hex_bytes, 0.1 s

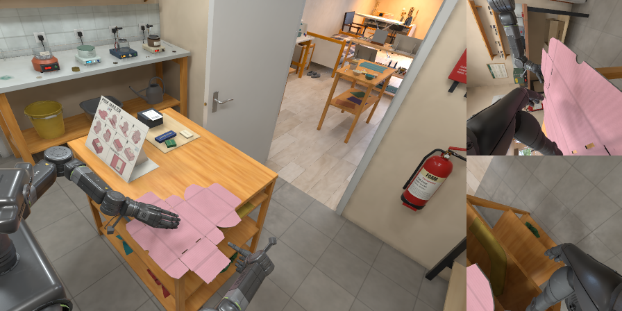R 124 1002 645, -66 36 66, 47 88 -1, 96, tips 15 -12 123, 21 106 124, 4 106 125, -13 107 122, -28 104 102. L -180 897 710, 48 64 60, -81 6 58, 96, tips 16 13 123, 21 -106 124, 4 -106 125, -13 -107 122, -28 -104 102. Base. Camera 1807, 7 60 79, 99 -11 0

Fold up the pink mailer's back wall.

7F486385581A88683400080080080080080080080080080080080080080080080082E7D883F8517B9858000800800800800800800800800800800800800800800800800800800
